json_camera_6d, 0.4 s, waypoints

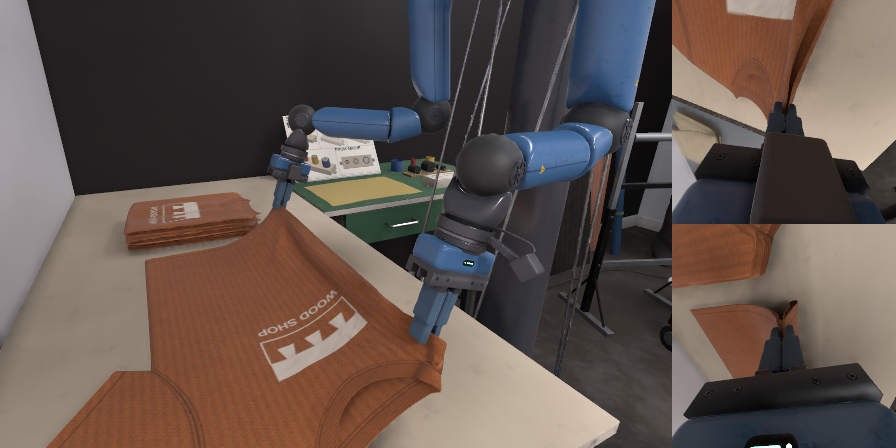R -148 -51 1011, -29 94 20, 85 16 50, 6. L 116 139 504, -30 93 20, 85 16 50, 6. Base. Camera 1214, 0 -94 -35
{"right": {"position": [-0.148, -0.051, 1.011], "rotation": [-0.439, -0.315, 0.841, 0.849, 0.162, 0.503], "gripper": 0.006}, "left": {"position": [0.116, 0.139, 0.504], "rotation": [-0.437, -0.321, 0.840, 0.849, 0.161, 0.503], "gripper": 0.006}, "base": [0.000, 0.000, 0.000]}

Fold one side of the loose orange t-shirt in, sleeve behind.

{"right": {"position": [-0.125, -0.030, 1.031], "rotation": [-0.439, -0.315, 0.841, 0.850, 0.157, 0.502], "gripper": 0.007}, "left": {"position": [0.140, 0.160, 0.525], "rotation": [-0.437, -0.319, 0.841, 0.851, 0.156, 0.502], "gripper": 0.007}, "base": [0.000, 0.000, 0.000]}
